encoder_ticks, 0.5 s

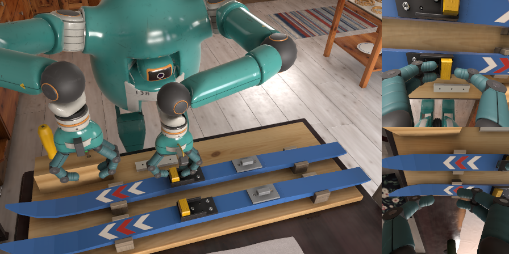R joints 124 70 -82 92 104 -92 -43, 554 -218 185, 3 -1 -100, -5 100 -1, 38, tips 0 -28 130, 12 27 130, -12 27 130. L joints 117 37 -79 89 -86 84 -12, 505 -24 79, 1 -4 -100, 1 -100 4, 30, tips 0 24 130, 12 -23 131, -12 -23 131. Torso joints 380. Base. Camera 1081 -134 740, -73 20 -65, 26 96 -1
3455,2841,1115,3099,3232,1005,1558,38,0,-28,130,12,27,130,-12,27,130,3379,2467,1148,3060,1074,3006,1910,30,0,24,130,12,-23,131,-12,-23,131,380,0,0,2048

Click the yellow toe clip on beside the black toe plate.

3455,2841,1115,3098,3232,1005,1559,39,0,-28,130,12,27,130,-12,27,130,3433,2529,1195,3085,1137,3076,1894,30,0,24,130,12,-23,131,-12,-23,130,380,0,0,2048
